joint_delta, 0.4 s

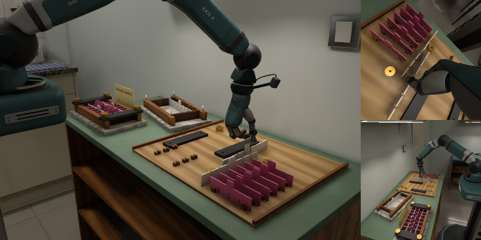R joints 26 56 77 54 158, 600 -261 896, 52 0 -85, -85 7 -52, 0, tips 47 49 117, 20 43 118, 5 40 110. Torso joints 703. Base. Camera -95 -826 1254, 58 74 -33, 78 -62 -1

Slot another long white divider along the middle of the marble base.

R502531487481498500i500500500m500500500
